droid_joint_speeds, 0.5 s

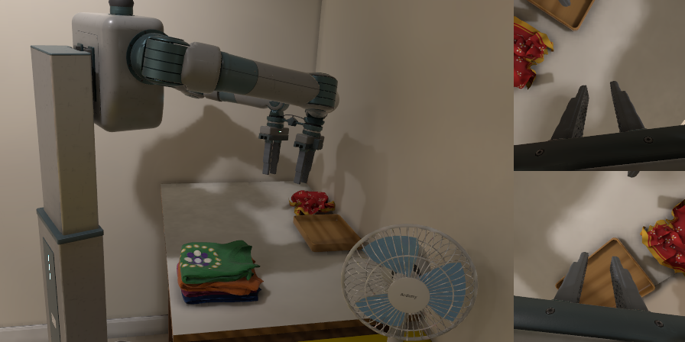R joints 80 17 -103 68 95 -78 -57, 662 -104 961, -18 0 -98, 94 31 -17, 36. L joints 68 16 -82 78 79 -86 -13, 620 27 961, -15 -10 -98, -94 -29 18, 36. Torso joints 888. Base. Camera -458 -1351 1539, 56 76 -32, 81 -58 5

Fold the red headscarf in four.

[-0.03, 0.04, -0.03, 0.23, -0.25, 0.25, 0.57, 0.72, -0.01, 0.08, -0.06, 0.05, -0.19, 0.16, -0.32, 0.72, 0.000, 0.000, 0.000, 0.000]
